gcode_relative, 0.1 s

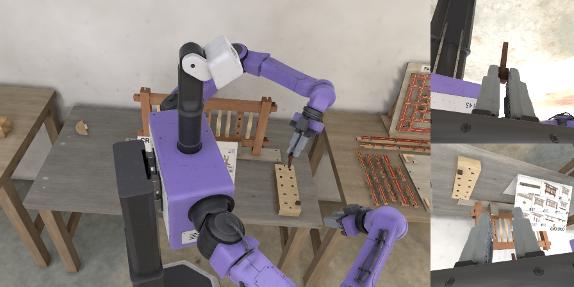R 461 -194 382, -16 63 -76, -97 -26 -1, 28. L 416 32 465, -47 -37 -80, 49 -86 11, 13. Base. Camera -121 -663 1276, 25 68 -69, 96 -28 7

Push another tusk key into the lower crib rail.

T1 G91 G1 X0.2 Y0.5 Z0.3
T2 G91 G1 X0.0 Y0.0 Z0.0 A0.0 B0.0 C0.0 S0.0
M100 (base) -16.1 0.1 -1.1
